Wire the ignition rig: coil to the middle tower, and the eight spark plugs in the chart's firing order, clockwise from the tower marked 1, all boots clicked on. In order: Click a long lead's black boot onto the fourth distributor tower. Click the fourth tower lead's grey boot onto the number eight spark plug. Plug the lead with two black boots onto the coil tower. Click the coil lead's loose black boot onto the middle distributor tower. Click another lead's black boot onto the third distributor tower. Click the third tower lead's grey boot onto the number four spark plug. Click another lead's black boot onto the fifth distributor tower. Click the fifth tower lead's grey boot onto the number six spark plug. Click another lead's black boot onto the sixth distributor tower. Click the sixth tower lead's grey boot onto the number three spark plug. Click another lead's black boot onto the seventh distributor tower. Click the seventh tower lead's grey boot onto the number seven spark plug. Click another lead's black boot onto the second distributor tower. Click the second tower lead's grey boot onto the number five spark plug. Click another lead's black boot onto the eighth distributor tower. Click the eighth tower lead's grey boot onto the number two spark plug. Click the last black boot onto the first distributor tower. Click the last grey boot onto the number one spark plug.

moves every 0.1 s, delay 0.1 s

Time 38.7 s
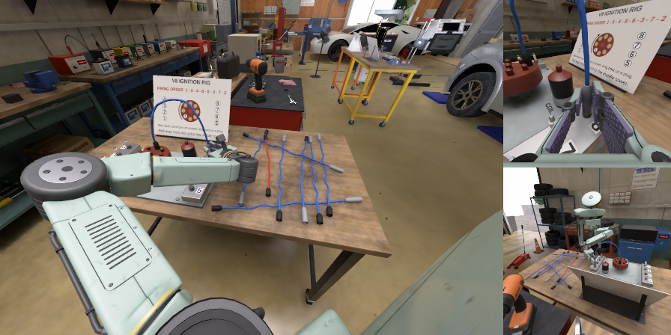C541 R458597392438523575577500564016e425553299 E471541

R500500500
hold
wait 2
R500500500500500500517
hold
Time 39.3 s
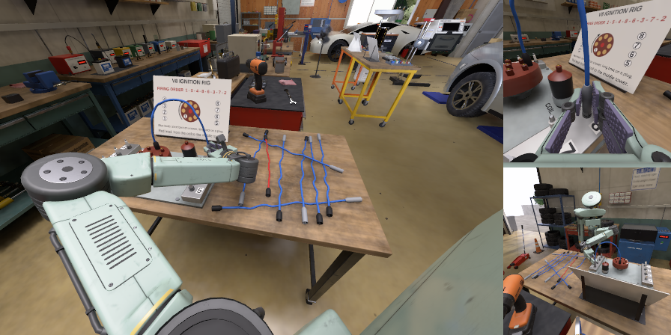C541 R458597392438523575577500564016e425553299 E471541

hold
hold
hold
hold
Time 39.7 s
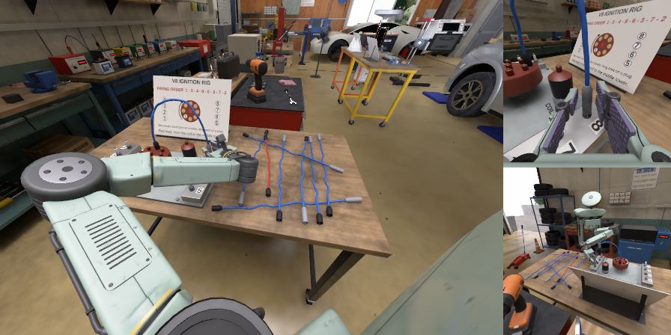C541 R458597392438523575577500564033e425553299 E471541

R501499499
R503497497
R506493493
R510488488499500500500
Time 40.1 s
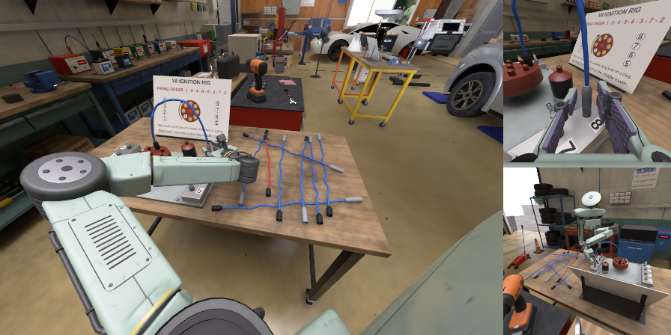C541 R459596391438523575577500564033e425552299 E471541

R515486485497502498500
R520487483492504494500
R525492481486507491500
R529500482481511487500
